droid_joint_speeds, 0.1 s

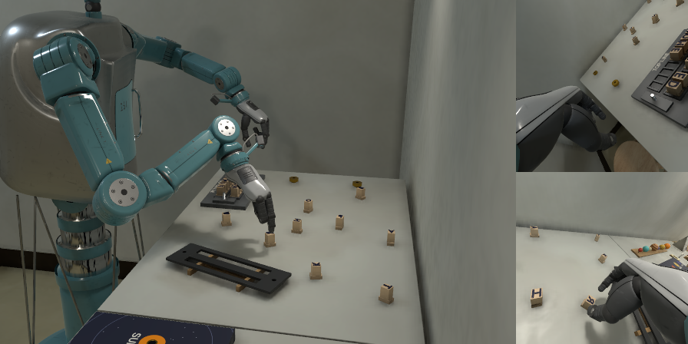R joints 31 29 -37 115 -4 -110 105, 494 -260 58, 24 10 -97, 37 -93 0, 19, tips 15 23 125, 15 71 126, 6 43 74. L joints 62 73 -73 116 56 -44 27, 477 297 82, 0 0 -100, -91 42 0, 19, tips 15 -23 124, 15 -71 126, 6 -43 74. Torso joints 267. Base. Camera 460 -1396 564, 1 95 -32, 100 -2 0

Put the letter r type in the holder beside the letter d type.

[-0.10, -0.04, -0.03, -0.40, -0.08, 0.44, 0.07, 0.84, 0.001, 0.029, 0.000, 0.006, -0.057, 0.000, 0.000, 0.000, 0.000, 0.00, -0.01, 0.00, -0.01, 0.00, -0.01, 0.00, 0.80, 0.000, 0.000, 0.000, 0.000, 0.000, 0.000, 0.000, 0.000, 0.000, 0.000, 0.000, 0.000, 0.00]
